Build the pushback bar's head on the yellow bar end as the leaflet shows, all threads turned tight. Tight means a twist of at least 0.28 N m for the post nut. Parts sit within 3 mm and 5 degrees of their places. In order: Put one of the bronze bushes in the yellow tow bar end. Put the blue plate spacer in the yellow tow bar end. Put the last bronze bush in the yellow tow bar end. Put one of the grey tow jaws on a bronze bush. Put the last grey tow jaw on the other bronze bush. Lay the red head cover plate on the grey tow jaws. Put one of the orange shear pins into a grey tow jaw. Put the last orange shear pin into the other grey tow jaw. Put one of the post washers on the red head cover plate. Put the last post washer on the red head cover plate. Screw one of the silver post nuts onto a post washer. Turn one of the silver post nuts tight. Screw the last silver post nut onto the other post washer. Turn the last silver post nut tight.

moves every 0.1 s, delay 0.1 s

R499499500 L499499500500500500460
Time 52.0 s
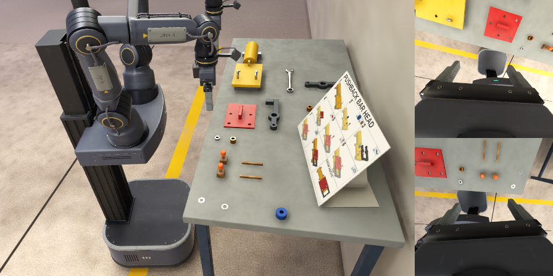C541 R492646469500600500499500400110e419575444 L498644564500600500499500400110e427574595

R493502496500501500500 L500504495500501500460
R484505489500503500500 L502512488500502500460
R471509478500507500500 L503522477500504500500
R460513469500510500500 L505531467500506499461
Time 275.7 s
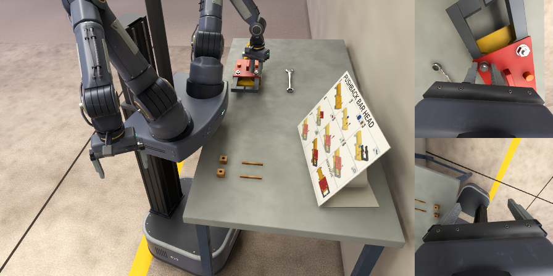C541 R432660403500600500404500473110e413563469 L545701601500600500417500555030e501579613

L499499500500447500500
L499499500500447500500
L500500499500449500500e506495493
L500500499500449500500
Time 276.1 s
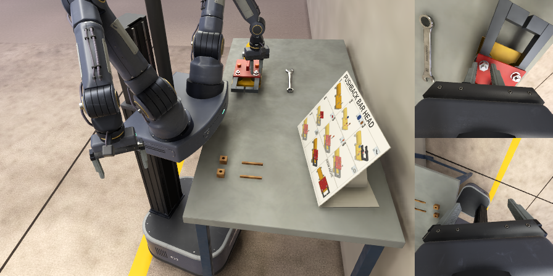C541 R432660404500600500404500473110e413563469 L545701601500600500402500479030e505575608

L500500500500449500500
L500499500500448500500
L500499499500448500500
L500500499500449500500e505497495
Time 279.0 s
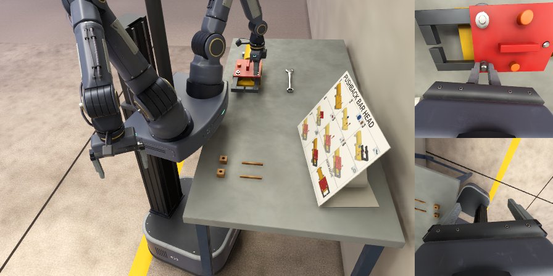C541 R432660403500600500404500473110e413563469 L545701601500600500528500596019e519569592

hold
L500500500500511500500
L500500500500532500500
L500500500500548500500
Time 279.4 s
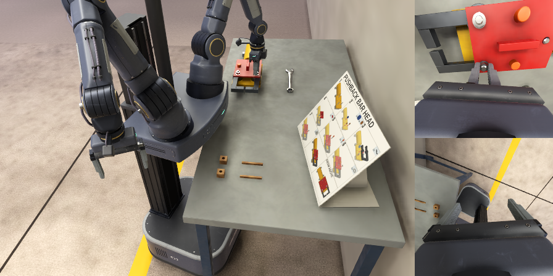C541 R432660403500600500404500473110e413563469 L545701601500600500540500592018e519569592

L500500500500553500500
L500500500500553500500e493502509
L500500500500554500500
L500500500500554499500
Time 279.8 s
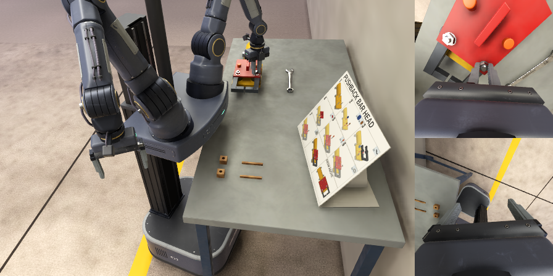C541 R432660404500600500404500473110e413563469 L545701601500600500593500536018e517570595

L500500500500553500500
L500500500500553500500
L500500500500554500500
L499500500500555500500e493502508
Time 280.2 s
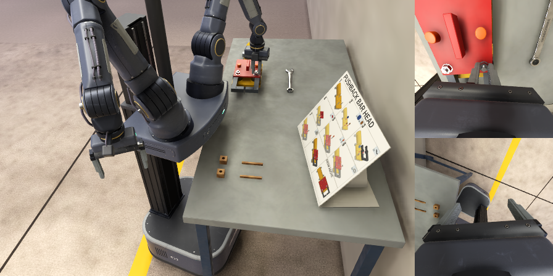C541 R432660404500600500404500473110e413563469 L545701601500600500590500457018e515571597

L499500500500554500500
L499500500500554500500
L499500500500553500500
L499500500500554500500
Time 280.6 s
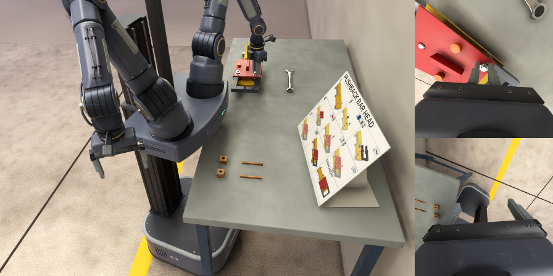C541 R432660404500600500404500473110e413563469 L545701601500600500532500405018e512572600

L499500500500555500500e492504509
L499500500500554500500
L499500500500553500500
L499500500500553500500
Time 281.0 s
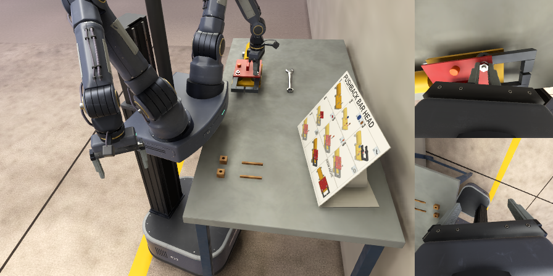C541 R432660404500600500404500473110e413564469 L545701601500600500452500412018e509573604

L500500500500553500500e492505510
L500500500500555500500
L500500500500555500500
L500500500500554500500e492506511
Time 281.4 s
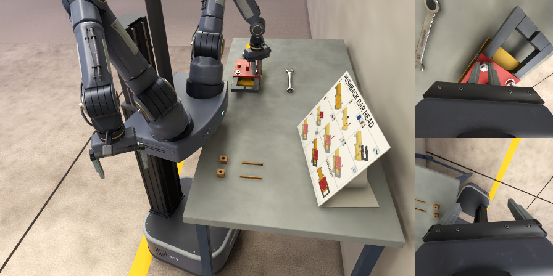C541 R432660404500600500404500473110e413564469 L545701601500600500404500473018e506575607

L500500500500554500500
L500500500500554500500
L500500500500555500500e490509512
L500500500500543500500
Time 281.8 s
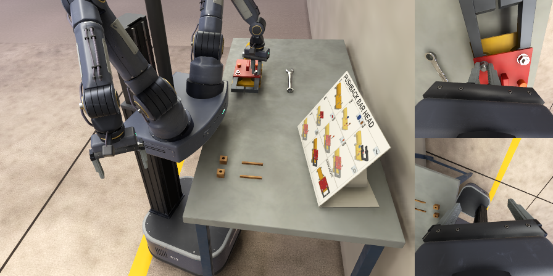C541 R432660404500600500404500473110e413563469 L545701601500600500415500552018e503578612

L500500500500523500500
hold
hold
L500500500500501500532
hold
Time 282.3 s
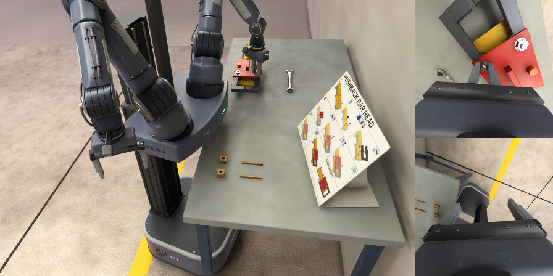C541 R432660403500600500404500473110e413563469 L545701601500600500433500574018e501580614

hold
hold
hold
hold
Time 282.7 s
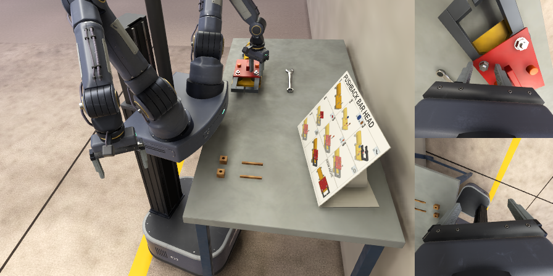C541 R432660404500600500404500473110e413563469 L545702601500600500434500575050e501580614

L499498499
L499491499
L500481500e497480479
L500473500500497500500e498470464
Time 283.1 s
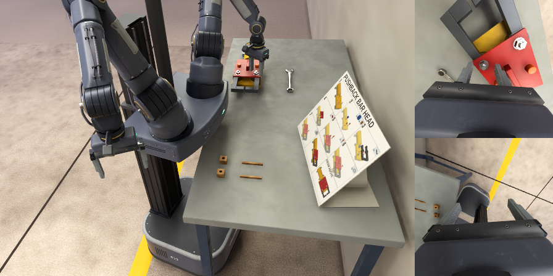C541 R432660404500600500404500473110e413563469 L545699601500600500434500575050e500578613

L500469500500492500500e500467453
L499470499500482500500e504469447
L500472499500472500500e508474446
L501474500500464500500
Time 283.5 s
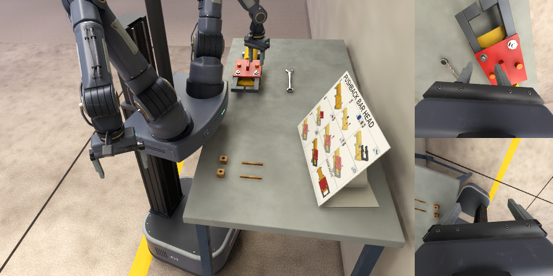C541 R432660403500600500404500473110e413563469 L545686601500600500420500561050e501565594

L501473500500459500500e502486455
L500473500499460500500e496490463
L500474499499464499500e494492470
L499479500500473500500e496494476
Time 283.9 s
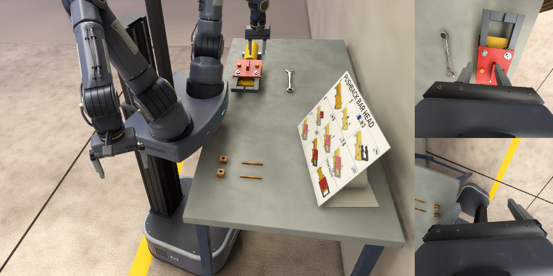C541 R432660403500600500404500473110e413564469 L545675601500600500400500507050e502558574

L500483500500482500500
L500491500500491500500
L500497500
hold
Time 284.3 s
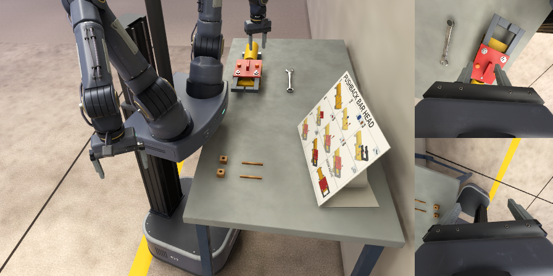C541 R432660403500600500404500473110e413563469 L545669601501600500401501484050e501556565

hold
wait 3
L500501500
hold
hold
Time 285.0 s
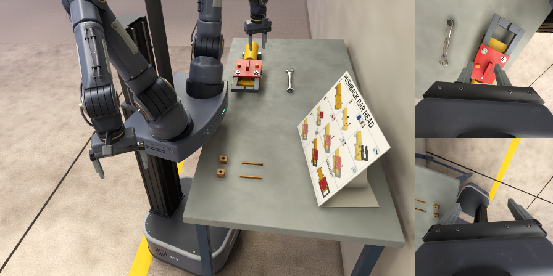C541 R432660403500600500404500473110e413563469 L545669601501600500401501484050e501556566

hold
hold
hold
hold
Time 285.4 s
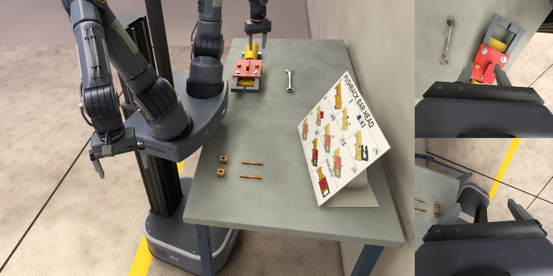C541 R432660403500600500404500473110e413563469 L545669601501600500401501484050e501556566

hold
hold
hold
hold
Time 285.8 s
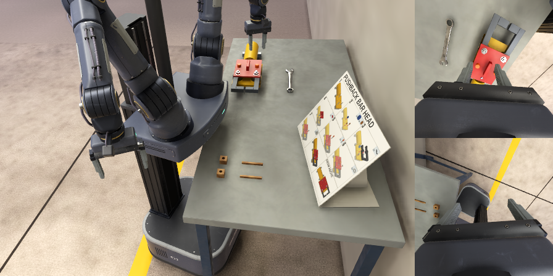C541 R432660403500600500404500473110e413563469 L545669601501600500401501484050e501556566

done
